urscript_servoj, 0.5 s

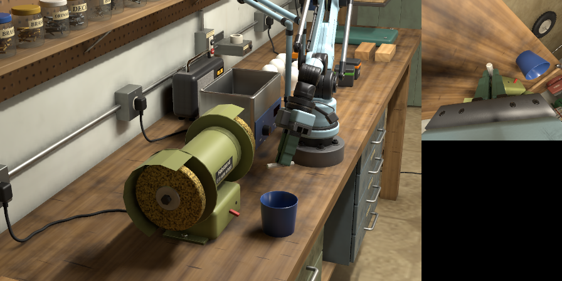R joints -51 -36 120 -12 66 58, 193 172 95, 41 19 -89, 2 97 22, 9. Camera 895 1467 747, -34 -86 -38, -93 38 -2
servoj([-0.8918, -0.6358, 2.0976, -0.2159, 1.1502, 1.0085])
rq_move(231)

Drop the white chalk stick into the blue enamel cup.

servoj([-0.9604, -0.7167, 1.9453, -0.0856, 0.8715, 1.7406])
rq_move(254)
